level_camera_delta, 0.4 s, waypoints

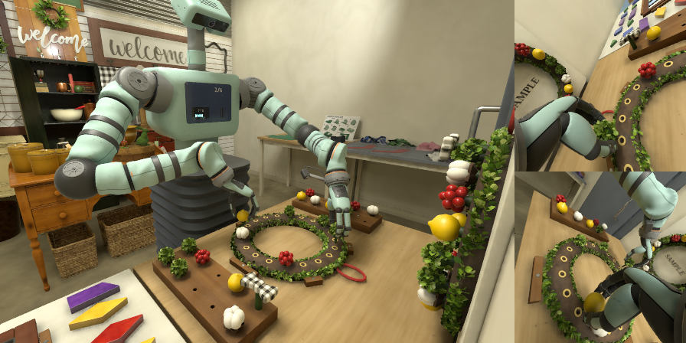R -39 316 656, 0 100 0, 100 0 -8, 29, tips 13 17 104, 18 59 105, 3 58 105. L 206 317 573, 0 100 0, -9 0 100, 29, tips 13 -17 104, 17 -60 105, 3 -59 105. Base. Camera 396, 0 27 96, 100 0 0

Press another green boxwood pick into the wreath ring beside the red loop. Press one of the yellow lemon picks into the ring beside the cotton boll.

R501519499500500500485t502521494i500487496m500492497 L500520500500500500485t502479494i500513496m500508497 B500500500
